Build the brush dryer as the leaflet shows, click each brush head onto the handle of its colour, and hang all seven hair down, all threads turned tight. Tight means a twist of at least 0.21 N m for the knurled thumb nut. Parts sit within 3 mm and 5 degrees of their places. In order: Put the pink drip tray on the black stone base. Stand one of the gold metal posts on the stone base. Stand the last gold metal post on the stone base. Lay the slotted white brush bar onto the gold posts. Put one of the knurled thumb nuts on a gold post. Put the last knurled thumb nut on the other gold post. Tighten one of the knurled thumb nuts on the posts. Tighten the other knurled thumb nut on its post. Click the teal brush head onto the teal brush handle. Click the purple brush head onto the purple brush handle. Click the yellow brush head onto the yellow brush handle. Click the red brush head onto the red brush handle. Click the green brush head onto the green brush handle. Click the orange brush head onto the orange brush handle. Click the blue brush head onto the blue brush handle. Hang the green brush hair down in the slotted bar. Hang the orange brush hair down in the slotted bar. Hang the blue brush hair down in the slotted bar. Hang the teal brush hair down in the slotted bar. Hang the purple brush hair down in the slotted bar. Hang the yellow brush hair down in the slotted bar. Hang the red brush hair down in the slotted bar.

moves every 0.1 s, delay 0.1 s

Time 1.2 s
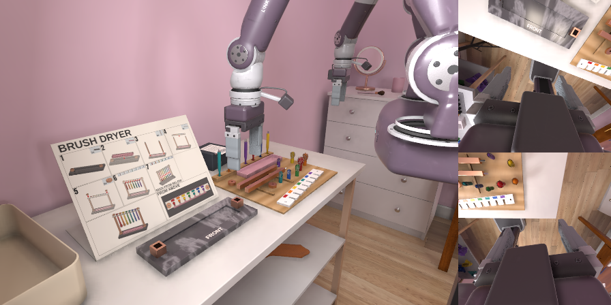C520 R603551538500600500550500586094e619442496 L506560409500600500551500586094e543445394

B515564487
B514560488
B513555489
B512548490
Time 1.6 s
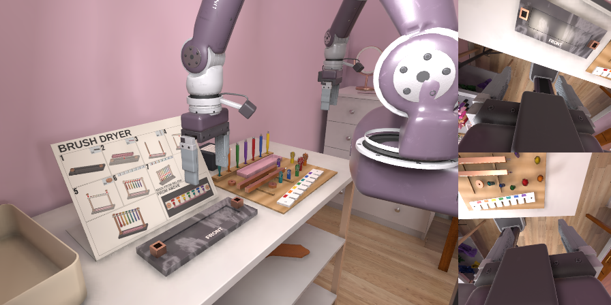C520 R588550518500600501554499584094e603442475 L487560393500600500554500584094e523445376

R502500501 L502499501 B510541491
B507532493
B505522495
B503512497
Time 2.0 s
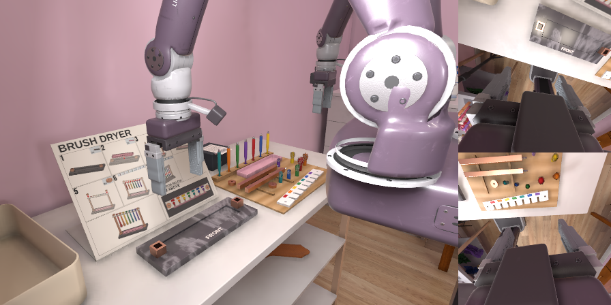C520 R579550506500600501556499583094e592442462 L474560384500600500556500583094e509445365

hold
hold
hold
hold
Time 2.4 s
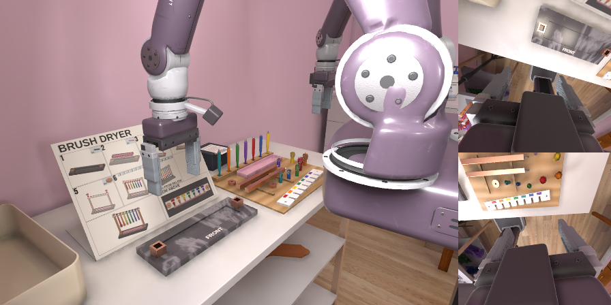C520 R579551506500600500556500583094e590442460 L474560384500600500557500582094e507445364

hold
R492506501500508500460 L492494492500504501500
R485515506500517500460 L483488486500509503500
R477526511500526500460 L472483479500515505500
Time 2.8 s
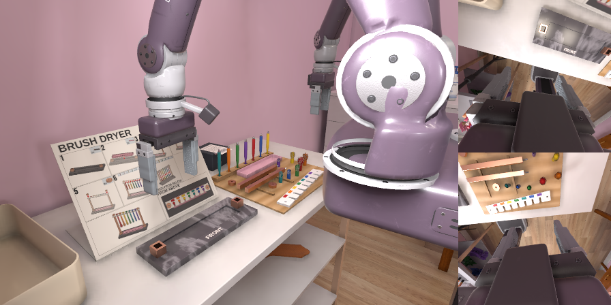C520 R576553507500600500563500578061e589443461 L471558382499600500560501580094e507445363

R469534514500534500460 L463479473500519507500
R464541516501539500500 L457477467499522508500
R462544517501541500500 L453477464498524509500
R462546516501541501500 L452479462497525509500
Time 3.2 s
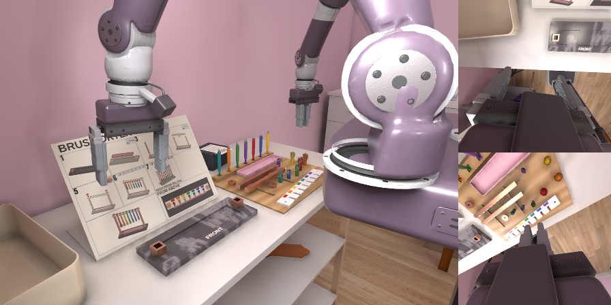C520 R560571515501600500596499529014e577459475 L452548368487599502583510555094e506442352

R463546516501540501500 L453481464496525509500
R464547516501540501500 L460485468496522509500
R466546516502538501500 L468489474496517507500
R469542514502534501500 L478493481497511505500
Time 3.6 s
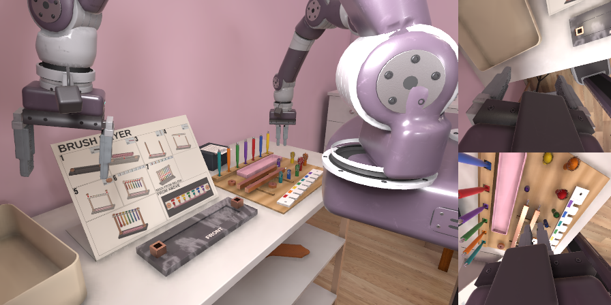C520 R546589521501600499597499478014e568475481 L436542356477597503594521528094e503442347

R474536512501528501500 L487496489498506504500
R480530510501522501500 L494498495499503502500
R485523507501517501500
R490515505501512501500 L501499499
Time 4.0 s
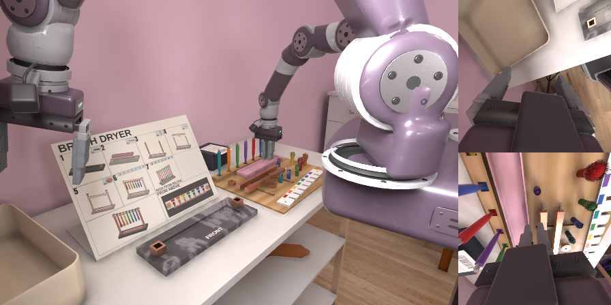C520 R535604526501600500582499442014e561495484 L431541352474597503595525519094e501443344

R494509503501508501500
R497503501
hold
hold
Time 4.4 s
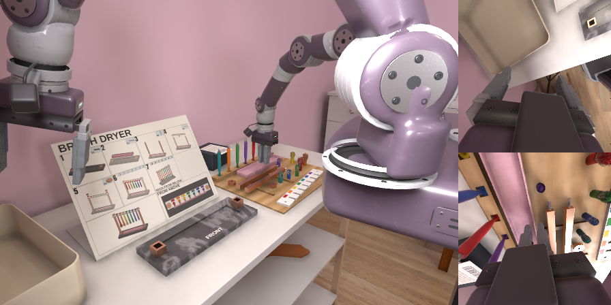C520 R533607527500600500575500434014e559502485 L431541352474597503595525519094e501443344

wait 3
L502499499
R502498499
hold
hold
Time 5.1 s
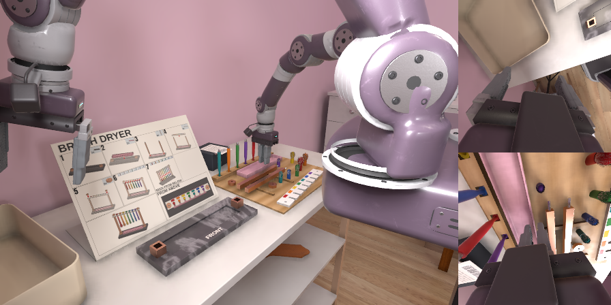C520 R533607527500600500576500434014e559501485 L431541352474597503595525519094e501443344

hold
R500505500
R500510501
R501512501
R501510501
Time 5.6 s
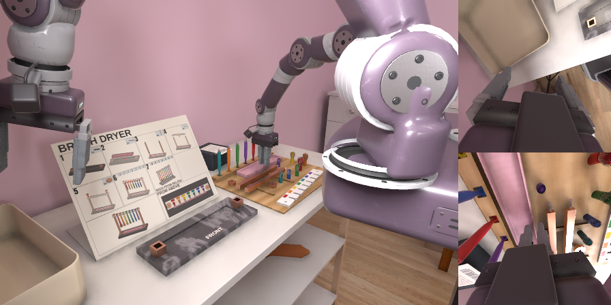C520 R533610527500600500576500434014e559504485 L431541352474597503595525519094e501443344

R501507500501500500500
R501505500
R501503500
hold
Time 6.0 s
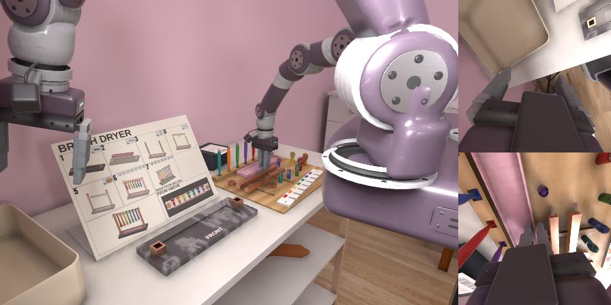C520 R533613528500600501576500434014e559508485 L431541352474597503595525519094e501443344

R501499499
hold
R501499499500500500486
hold
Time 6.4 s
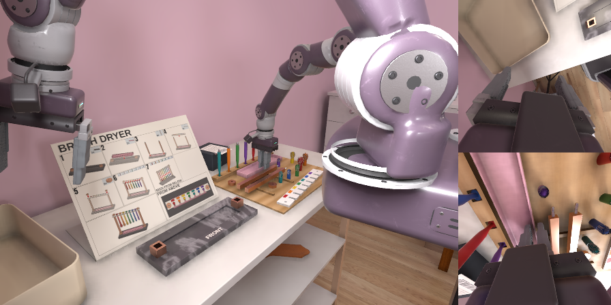C520 R533614528500600501576500434013e559508485 L431541352474597503595525519094e501443344

hold
hold
R500497499
R500488499
R499478496
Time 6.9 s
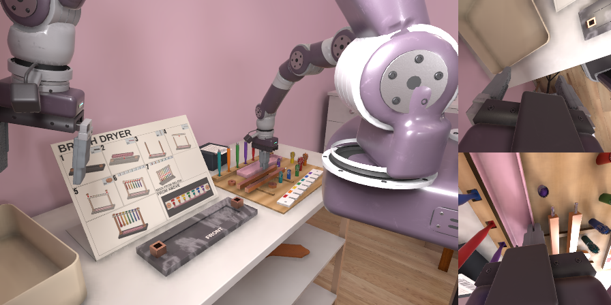C520 R533613528500600501576500434002e559508485 L431541352474597503595525519094e501443344

R493475481
R485477464
R479482452
R476488446
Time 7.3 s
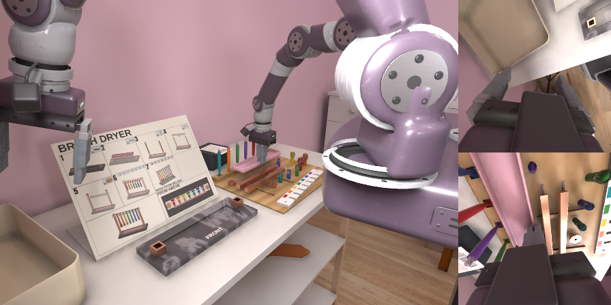C520 R528604518500600502575501434002e556495481 L431541352474597502595525519094e501443344

R475492443 L500499499
R475494443
R476494444
R475494444
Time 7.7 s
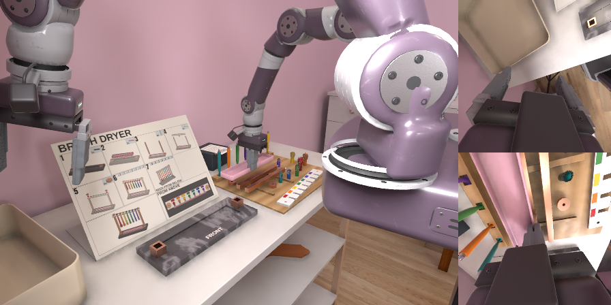C520 R517601493500600502575501434002e547486469 L431541351474597503595525519094e501443344

R475495443499501500500
R476496444
R475496444
R475496444
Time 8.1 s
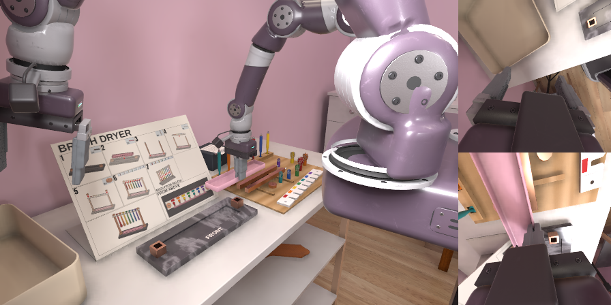C520 R506599469500600501575501434002e538482454 L431541351474597503595525519094e501443344

R475496444
R475497444
R476498446
R477499449
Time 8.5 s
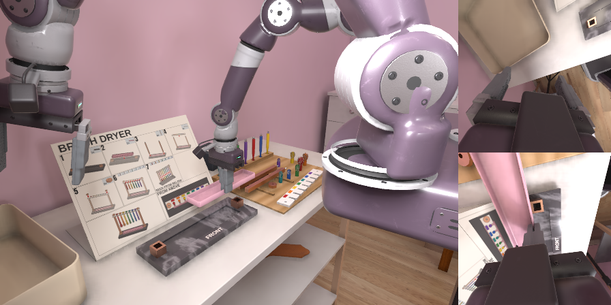C520 R495598445501600501575500434002e531481437 L431541351474597503595525519094e501443344

R479499454499500501500
R481501458
R483503462
R485506467
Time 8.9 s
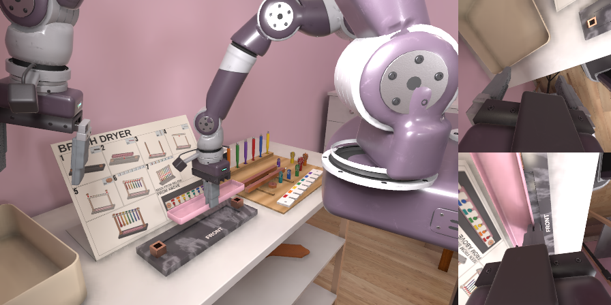C520 R486598425500600501575500434002e527484424 L431541351474597503595525519094e501443344

R491511480
R497513493
R501508499
hold
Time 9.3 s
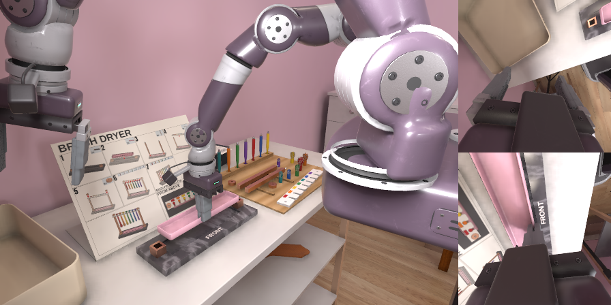C520 R482603418500600500575500434002e525490418 L431541351474597503595525519094e501443345

hold
hold
R501504498
R502509497
